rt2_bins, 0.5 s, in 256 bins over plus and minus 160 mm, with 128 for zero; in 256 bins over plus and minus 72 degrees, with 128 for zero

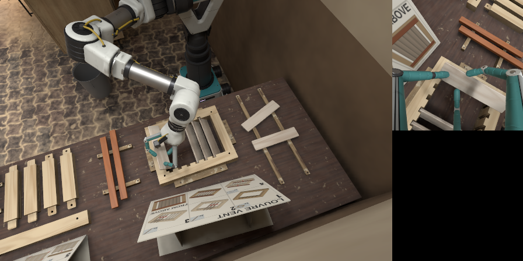R 662 -362 86, 10 -43 -90, -99 -4 -9, 46, tips 0 -29 178, 27 14 180, -27 13 180. Base. Camera 1004 -291 930, -44 10 -89, 32 95 -5

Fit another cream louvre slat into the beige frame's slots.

0 128 123 117 113 129 127 209 128 128 128 128 128 128 128 128 128 128 128 128
